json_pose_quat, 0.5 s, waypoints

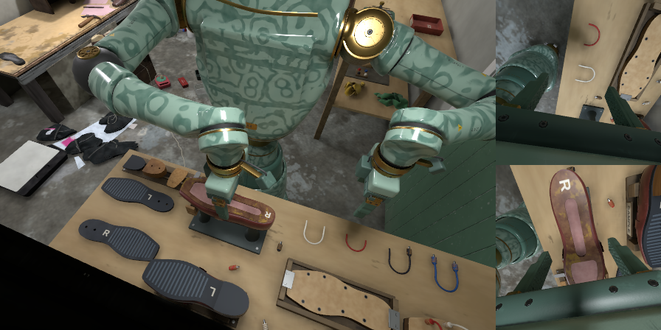R 439 57 1005, -1 5 -100, 100 0 -1, 88. L 335 340 1006, 0 0 -100, 100 -2 0, 88. Base. Camera 686 163 1498, -56 -16 -81, -32 95 3
{"right": {"position": [0.439, 0.057, 1.005], "rotation": [0.022, -0.706, -0.707, -0.014], "gripper": 0.088}, "left": {"position": [0.335, 0.340, 1.006], "rotation": [0.001, 0.713, 0.701, 0.000], "gripper": 0.088}, "base": [0.000, 0.000, 0.000]}

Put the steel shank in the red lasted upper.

{"right": {"position": [0.420, 0.015, 1.017], "rotation": [0.025, -0.789, -0.613, -0.017], "gripper": 0.080}}
